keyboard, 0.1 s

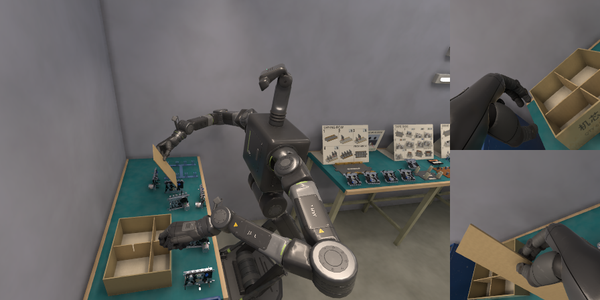R -257 605 924, 11 39 -92, -95 30 2, 0, tips 15 40 123, 24 51 125, 6 51 125, -10 43 56, -22 41 51. L -123 670 502, -34 94 0, 94 34 0, 36, tips 15 -21 124, 24 -72 125, 6 -73 125, -10 -41 66, -22 -39 59. Base. Camera 1686, 4 50 87, 100 -8 0

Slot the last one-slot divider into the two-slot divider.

R> f1 s22 k3 e1 l1
